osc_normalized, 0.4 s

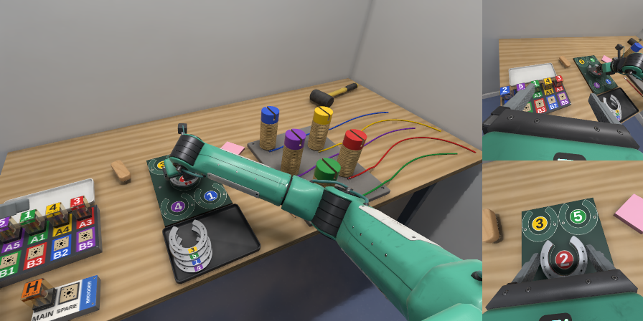R 769 -62 841, 59 5 -81, 9 -100 0, 94. L 561 287 1054, 73 -35 -59, -39 -92 6, 110. Camera 135 -27 1415, 71 -25 -65, -33 -94 0

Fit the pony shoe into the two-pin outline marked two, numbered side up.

[-0.007, -0.002, -0.068, 0.000, 0.000, 0.000, -0.55, 0.000, 0.000, 0.000, 0.000, 0.000, 0.000, -1.00]
